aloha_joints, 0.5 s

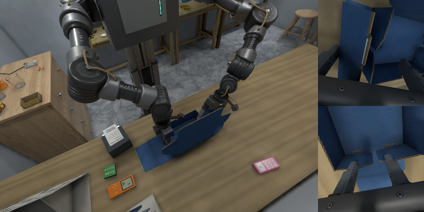R joints 79 12 -119 86 -58 -9 72, 492 -124 83, 1 0 -100, 100 4 1, 51. L joints 70 30 -106 89 -41 -3 144, 493 126 82, 1 -44 -90, 1 -90 44, 110. Torso joints 870. Base. Camera 849 -245 762, -62 20 -76, 43 89 -11
[1.214, 0.531, -1.858, 1.561, -0.717, -0.047, 2.519, 1.00, 1.386, 0.216, -2.074, 1.505, -1.014, -0.152, 1.253, 0.46, 0.870, 0.000, 0.000, 0.000]

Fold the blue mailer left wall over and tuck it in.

[1.114, 0.633, -1.746, 1.561, -0.521, 0.172, 2.402, 1.00, 1.362, 0.215, -2.084, 1.486, -0.994, -0.156, 1.237, 0.48, 0.869, 0.000, 0.000, 0.000]
